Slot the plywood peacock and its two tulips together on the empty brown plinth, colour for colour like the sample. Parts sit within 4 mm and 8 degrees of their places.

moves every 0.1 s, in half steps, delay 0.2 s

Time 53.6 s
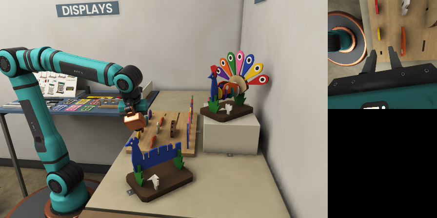C520 R469607475504597525600498492030

R499550517
R498524508
hold
hold
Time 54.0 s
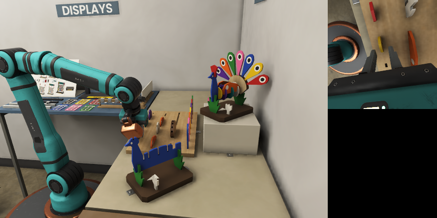C520 R469618480504597526599500484030

hold
R497498501500500500470
hold
hold
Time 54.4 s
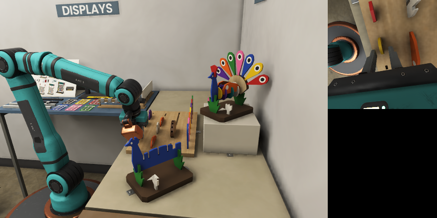C520 R469619480504597526599500484027

hold
R498496499
R498478499
R498452499
